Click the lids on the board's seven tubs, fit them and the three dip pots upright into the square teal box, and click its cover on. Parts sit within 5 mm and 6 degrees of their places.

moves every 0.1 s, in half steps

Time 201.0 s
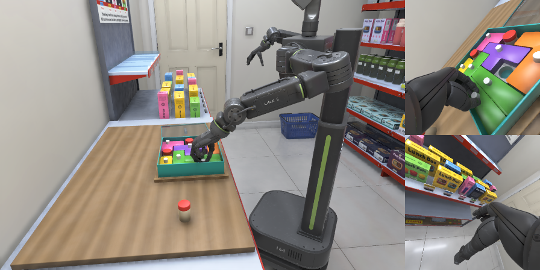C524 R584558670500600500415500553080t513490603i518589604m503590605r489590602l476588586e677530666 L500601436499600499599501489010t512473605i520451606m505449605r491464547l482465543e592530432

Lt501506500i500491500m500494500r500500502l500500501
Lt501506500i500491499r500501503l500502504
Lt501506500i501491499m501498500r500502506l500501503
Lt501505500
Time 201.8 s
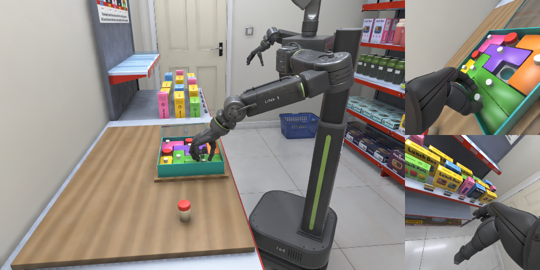C524 R583558670500600500415500553080t513490603i518589604m503590605r489590602l476588586e677530666 L500598436499600499599501489030t513483604i520441605m506441605r491466555l482468549e593530432

L495462472500484500500t500507500i500490500r500500501
L488466449500470500500
L483474420500452500500
L476484395500436500500e475490499
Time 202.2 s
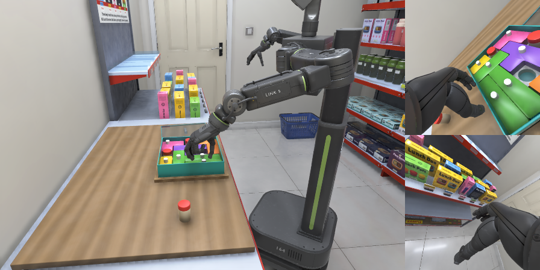C524 R583558670500600500415500553080t513490603i518589604m503590605r489590602l476588586e677530666 L498592426499600500600501509043t513488604i520433605m506433605r491466555l482467550e593527432

L473492377500426500500e461500497
L469496369500420500500
L471498367498418500500
L471498367498418500500
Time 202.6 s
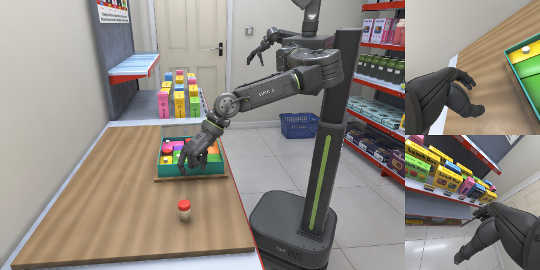C524 R583558670500600500415500553080t513490603i518589604m503590605r489590602l476588586e677530666 L493592405500600501586499551043t513488604i520433605m506433605r491466555l482467550e585527432

L472504371498422500500
L474512381498426500500
L477520400496438501500
L484524428496454501500
